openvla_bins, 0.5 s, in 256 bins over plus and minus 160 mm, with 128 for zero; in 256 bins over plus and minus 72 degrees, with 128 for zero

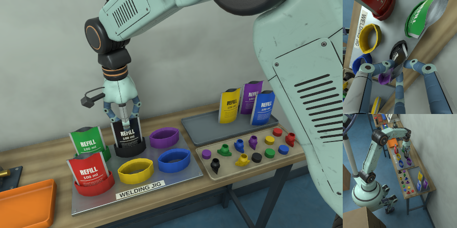R -131 24 637, 3 79 61, -28 -58 77, 22, tips 0 -21 146, 15 8 145, -16 8 146. Camera 523, -4 -79 -61

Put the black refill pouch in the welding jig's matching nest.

128 120 122 128 128 128 57 128 119 130 132 133 129 123 133 129
